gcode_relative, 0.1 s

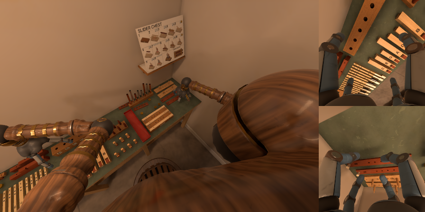R 642 -530 854, 26 -16 -95, 73 68 9, 91, tips 0 -61 179, 48 0 179, 0 50 179, -50 0 179. L 536 541 980, 0 0 -100, 0 -100 0, 195, tips 0 110 179, 110 0 179, 0 -110 179, -110 0 179. Base. Head -25 56. Camera 101 -32 1715, 50 -24 -83, -42 -91 0

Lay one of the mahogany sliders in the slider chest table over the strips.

T1 G91 G1 X8.6 Y-17.3 Z-2.8 A-2.2 B1.3 C1.3 S68.7
T1 M100 (thumb) 0.0 3.8 0.0
T1 M100 (index) -3.5 0.0 0.0
T1 M100 (middle) 0.0 -4.5 0.0
T1 M100 (ring) 4.5 0.0 0.0
